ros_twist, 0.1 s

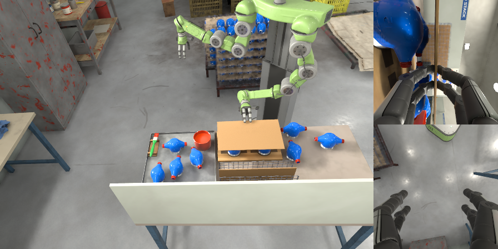R 261 -650 284, 0 0 -100, 84 55 0, 111, tips 19 -64 146, 18 64 147, -18 64 147, -18 -64 147. L 408 117 137, 70 71 -2, 2 1 100, 0, tips 18 6 146, 18 -7 146, -18 -7 146, -18 6 146. Base. Camera 1358 822 1396, -38 -57 -73, -74 66 -12

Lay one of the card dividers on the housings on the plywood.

right_twist: {linear: {x: 0.000, y: 0.000, z: 0.000}, angular: {x: 0.00, y: 0.00, z: 0.00}}
right_gripper: {position: 0.112}
right_thumb: {thumb_x: 0.000, thumb_y: 0.000, thumb_z: 0.000}
right_index: {index_x: 0.000, index_y: 0.000, index_z: 0.000}
right_middle: {middle_x: 0.000, middle_y: 0.000, middle_z: 0.000}
right_ring: {ring_x: 0.000, ring_y: 0.000, ring_z: 0.000}
left_twist: {linear: {x: -0.003, y: 0.001, z: -0.004}, angular: {x: 0.00, y: 0.00, z: 0.00}}
left_gripper: {position: 0.000}
left_thumb: {thumb_x: 0.000, thumb_y: 0.000, thumb_z: 0.000}
left_index: {index_x: 0.000, index_y: 0.000, index_z: 0.000}
left_middle: {middle_x: 0.000, middle_y: 0.000, middle_z: 0.000}
left_ring: {ring_x: 0.000, ring_y: 0.000, ring_z: 0.000}
cmd_vel: {linear: {x: 0.000, y: 0.000}, angular: {z: 0.00}}
